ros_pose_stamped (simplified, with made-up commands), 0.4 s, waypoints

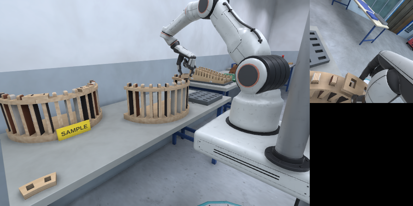R 570 -322 242, 0 2 -100, -86 -51 -1, 28, tips 21 32 177, 22 98 178, 9 64 89, -14 61 80, -31 59 72. Base. Camera -71 610 402, 68 -66 -31, -70 -71 -2
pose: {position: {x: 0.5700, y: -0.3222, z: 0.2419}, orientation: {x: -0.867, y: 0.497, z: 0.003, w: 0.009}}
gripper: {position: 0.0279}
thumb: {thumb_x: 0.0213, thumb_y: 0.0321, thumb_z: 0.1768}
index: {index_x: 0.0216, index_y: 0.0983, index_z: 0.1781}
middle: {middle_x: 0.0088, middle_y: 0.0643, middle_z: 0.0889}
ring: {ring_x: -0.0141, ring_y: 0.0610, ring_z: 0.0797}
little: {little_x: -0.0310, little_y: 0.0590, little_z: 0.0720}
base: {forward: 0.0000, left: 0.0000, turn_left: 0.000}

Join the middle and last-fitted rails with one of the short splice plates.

pose: {position: {x: 0.5698, y: -0.3251, z: 0.2384}, orientation: {x: -0.867, y: 0.497, z: 0.003, w: 0.009}}
gripper: {position: 0.0130}
thumb: {thumb_x: 0.0224, thumb_y: 0.0455, thumb_z: 0.1745}
index: {index_x: 0.0232, index_y: 0.0847, index_z: 0.1753}
middle: {middle_x: 0.0089, middle_y: 0.0637, middle_z: 0.0898}
ring: {ring_x: -0.0145, ring_y: 0.0607, ring_z: 0.0798}
little: {little_x: -0.0303, little_y: 0.0587, little_z: 0.0725}
base: {forward: 0.0001, left: -0.0002, turn_left: 0.000}
